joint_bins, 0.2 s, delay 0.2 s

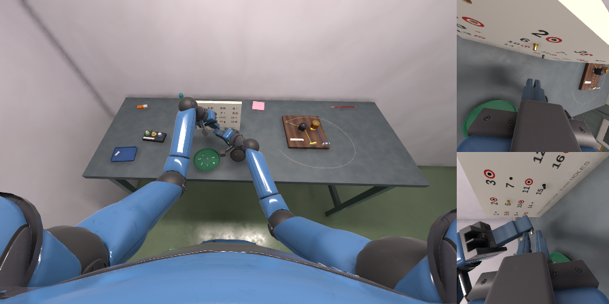R joints -18 16 83 44 -41 24, 655 73 100, 64 68 -36, 0 -47 -88, 14. L joints -4 34 76 25 -89 12, 688 80 109, 29 -45 -85, 0 -88 47, 4. Torso joints 695. Camera 101 2 759, 55 2 -83, 3 -100 0

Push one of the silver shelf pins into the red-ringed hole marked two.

128 128 128 128 128 128 0 128 128 128 128 128 128 1 128
